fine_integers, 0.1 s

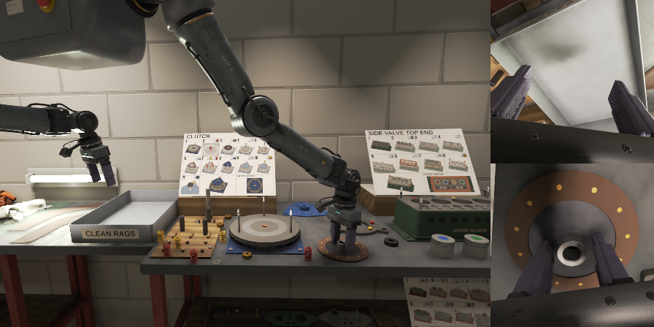R 372 -598 14, 0 0 -100, 67 74 1, 47. L 204 199 207, 19 -6 -98, 28 96 0, 94. Base. Camera -474 -597 419, 92 35 -18, 35 -94 -2
37169,-59801,1376,11361,29258,68,4745,20350,19884,20686,4096,29168,-459,9400,0,0,0

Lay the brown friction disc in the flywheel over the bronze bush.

37174,-59777,1403,11357,29258,66,745,20339,19897,20687,4096,29172,-457,9400,14,6,0
